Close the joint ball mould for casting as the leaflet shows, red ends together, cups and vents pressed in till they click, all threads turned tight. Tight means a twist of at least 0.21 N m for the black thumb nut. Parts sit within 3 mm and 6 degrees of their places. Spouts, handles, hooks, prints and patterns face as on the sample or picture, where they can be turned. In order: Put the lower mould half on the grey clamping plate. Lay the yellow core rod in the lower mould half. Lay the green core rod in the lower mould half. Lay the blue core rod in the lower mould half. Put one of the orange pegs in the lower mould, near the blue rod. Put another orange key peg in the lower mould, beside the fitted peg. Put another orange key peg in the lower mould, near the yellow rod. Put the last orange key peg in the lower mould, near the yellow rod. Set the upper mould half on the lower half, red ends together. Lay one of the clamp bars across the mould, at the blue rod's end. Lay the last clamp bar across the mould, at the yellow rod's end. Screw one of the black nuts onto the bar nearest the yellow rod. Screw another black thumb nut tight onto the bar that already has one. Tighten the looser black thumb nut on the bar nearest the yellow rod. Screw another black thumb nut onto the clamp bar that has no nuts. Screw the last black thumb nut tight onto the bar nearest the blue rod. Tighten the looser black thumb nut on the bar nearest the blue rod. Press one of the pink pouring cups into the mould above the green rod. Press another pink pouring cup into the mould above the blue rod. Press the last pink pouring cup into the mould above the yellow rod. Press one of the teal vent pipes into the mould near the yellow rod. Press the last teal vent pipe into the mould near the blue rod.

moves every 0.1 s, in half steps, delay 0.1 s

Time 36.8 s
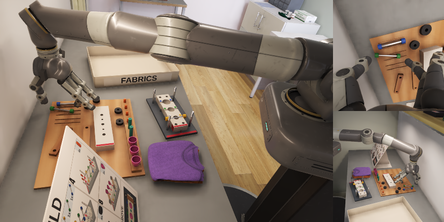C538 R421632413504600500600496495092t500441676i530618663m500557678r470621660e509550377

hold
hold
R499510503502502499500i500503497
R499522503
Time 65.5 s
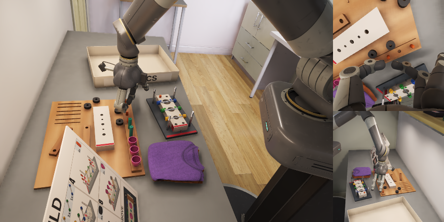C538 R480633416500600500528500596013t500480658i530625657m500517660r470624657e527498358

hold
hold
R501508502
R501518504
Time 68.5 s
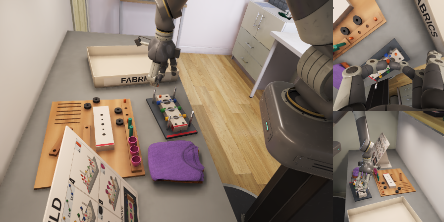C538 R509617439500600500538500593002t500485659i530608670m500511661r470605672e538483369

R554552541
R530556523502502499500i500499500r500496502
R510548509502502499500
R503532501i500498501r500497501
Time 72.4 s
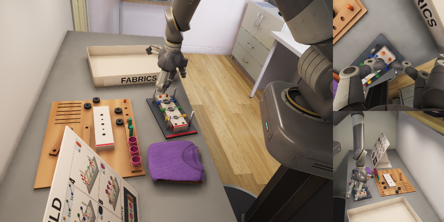C538 R515626445499600500543500590013t500480658i530625657m500517661r470625657e535487379

R415466479499514498500
R408482477499514498500
R405498476500516500500
R408510477500516500500
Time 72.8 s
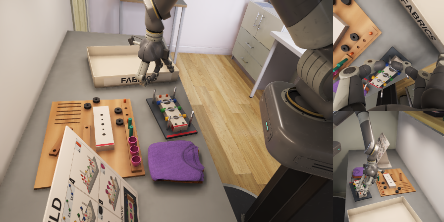C538 R496619441500600500553500585013t500480658i530625656m500517661r470625657e532490370

R417524478500514500500e462554480
R429538482501512502500e463556488
R448544488501508502500e471548496
R472544494499504503500
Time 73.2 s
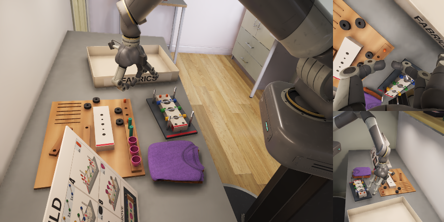C538 R478626436501600500561499579013t500480658i530625656m500517661r470625657e524502366

R489536498499502503500
R496524500
R500512500
hold
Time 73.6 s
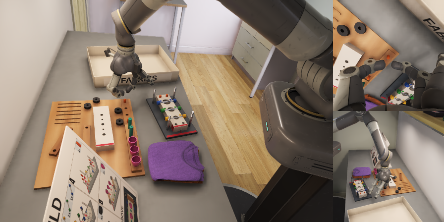C538 R476633435500600500562500578013t500480658i530625656m500517661r470625657e520508367

R500500500
R500500500
hold
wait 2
R498514501
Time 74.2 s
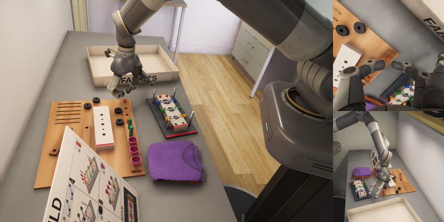C538 R476633436500600500562500578013t500480658i530625656m500517661r470625657e520508367

R495526504
R497526503
R501518502
R503510501
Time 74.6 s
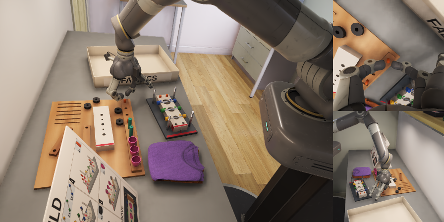C538 R475637436500600500562500578013t500480658i530625656m500517661r470625657e519511368

hold
hold
hold
R500488500
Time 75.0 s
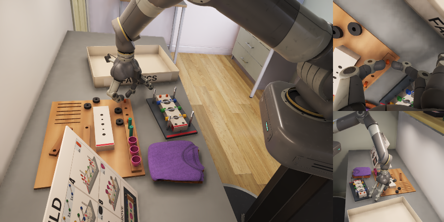C538 R475639436500600500562500578013t500480658i530625656m500517661r470625657e518512368

R500476500
R503468497
R505470496
R504486499
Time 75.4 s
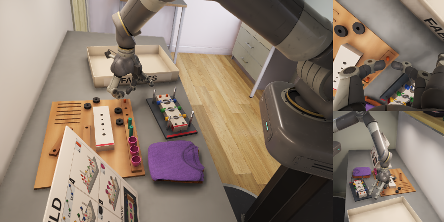C538 R476633436500600500562500578013t500480658i530625656m500517661r470625657e520509367

R502504499
R500508500
hold
hold
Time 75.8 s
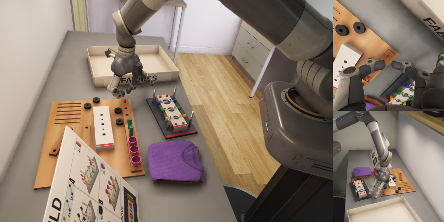C538 R476633436500600500562500578013t500480658i530625656m500517661r470625657e520508367

R499510498
R499522498
R500528500501500497500
R500526500
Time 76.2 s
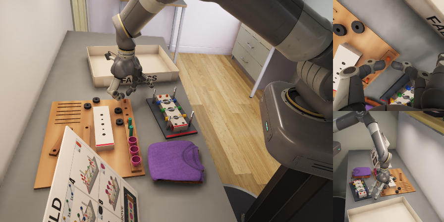C538 R476636435500600500562500578013t500480658i530625656m500517661r470625657e519509367

R500520500
R501512502
hold
hold
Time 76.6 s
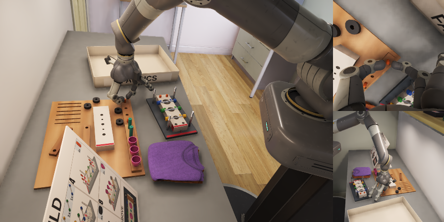C538 R476640436501600500562499578013t500480658i530625656m500517661r470625657e518512368

hold
Rt500505500m500494499
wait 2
Rt500504500m500495500
Rt500504500m500496500
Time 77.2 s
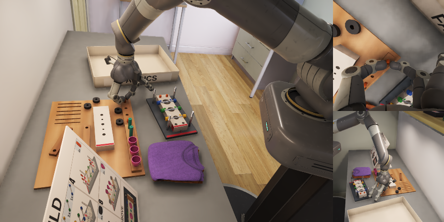C538 R476640435501600500562499578004t500484658i530625656m500512660r470625657e518512368

Rt500499500m500499500
Rt500501499i500498502m500497498r500498502
Rt500502497i500493506m500494496r500493506
Rt500504497m500493496
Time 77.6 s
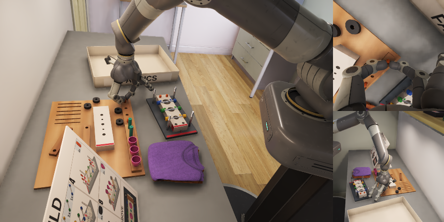C538 R476640435501600500562499578003t500485658i530625657m500511660r470625657e518512368

Ri500493506r500493506
R500492500t500505497i500492506m500492496r500492506
R500476500i500492506r500492506
R507454495i500492506r500492506
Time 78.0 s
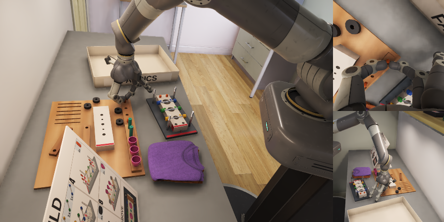C538 R476639435501600500562499578002t500485658i530617664m500511660r470617664e518512368

R518430491500498500500i500492505r500492505
R534422483500496500500i500492505e537438473
R556430472500494500500i500493504r500497502e545432468
R572444464500490500500i500493504r500496502e552430467
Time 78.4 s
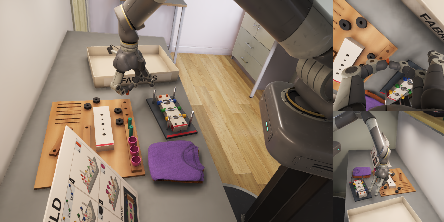C538 R480626433500600501561499579002t500485658i530607671m500510660r470606671e524501364

R581458461499488498500i500494503r500495503
R586470457499490498500r500497502
R588482456499490498500i500496502r500497501
R592490454499488498500
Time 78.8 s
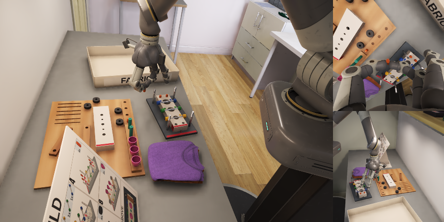C538 R497616425500600501555500583002t500485658i530600674m500510660r470602673e537486357

R592500454499488498500i500496501r500499500
R590510455499488498500r500497501
R588520456499488498500i500498501r500495502
R581530461499490498500
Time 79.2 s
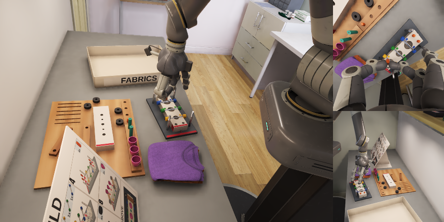C538 R518616415499600501547500588002t500485658i530595676m500510660r470600674e550474355

R568544465499492498500
R547550478499494498500
R524552489
R509542496
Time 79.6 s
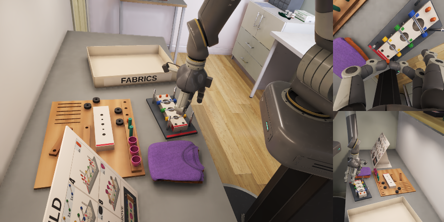C538 R532624407500600500541500591002t500485658i530595676m500510660r470596676e553472358

R504528499
R502514499
hold
hold
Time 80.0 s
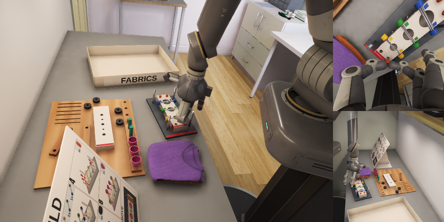C538 R534631407500600500541500591002t500485658i530595676m500510660r470596676e548475362

hold
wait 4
R498508501499498498500e490510495
R498516501e479518495
R498520501499500498500e479516502
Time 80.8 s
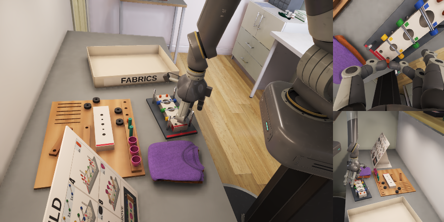C538 R534632407501600500541500591002t500485658i530595676m500510660r470596676e547476362

R500518500e482512509
R500516500e486510509
R500512500e492506507
R500508500e496504506
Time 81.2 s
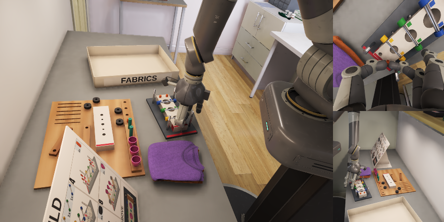C538 R533636407502600500541500591003t500485658i530595676m500511660r470596676e543479363

hold
hold
R500500500
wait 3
Rt500503499m500495498
Rt500501500m500499500
R500502500t500499500m500501500
Rt500497500m500503500
Rt500495500m500504500
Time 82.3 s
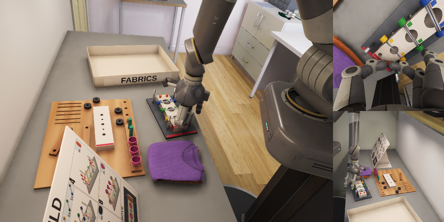C538 R533636407502600500541500591003t500485658i530595676m500511660r470596676e543479363

Rm500504500
Rt500498500i500508496m500504500r500508496
Ri500517491m500503500r500518490
Ri500519489r500520488
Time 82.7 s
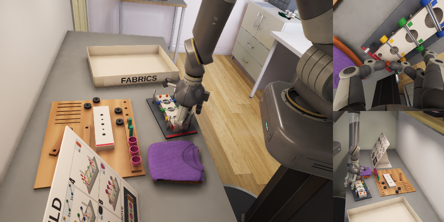C538 R533637407502600500541500591011t500480658i530596676m500515660r470597675e543479363

Ri500516490r500518488
Ri500510493r500513490
R500498500i500509492r500509493
R500492500i500507494r500506495
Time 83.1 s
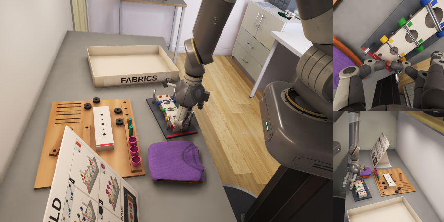C538 R533637407502600500541500591013t500480658i530616664m500517660r470619662e543479363

R500480500
R491462499
R470442499i500505496
R446434499i500504496
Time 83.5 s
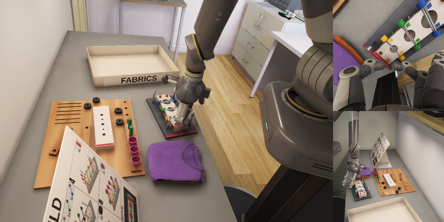C538 R533632407501600500541500591013t500480658i530621660m500517660r470624657e546477361

R423446499i500503497
R406464500500500500500
R397480499
R395494499501498502500
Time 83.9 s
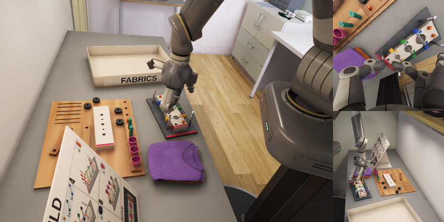C538 R517620406501600500541500591013t500480658i530624657m500517660r470624657e550476352

R395506499
R400518502
R412534499e447556495
R429544499e452554497
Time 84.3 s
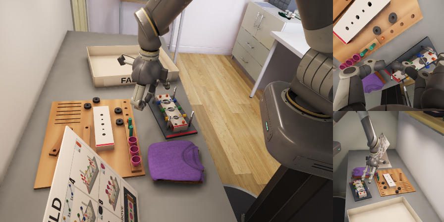C538 R494621406501600500540499592013t500480658i530625657m500517660r470624657e539485349

R455548500e463544503
R478542500e475530507
R492530501e485516506
R498518501e493506503
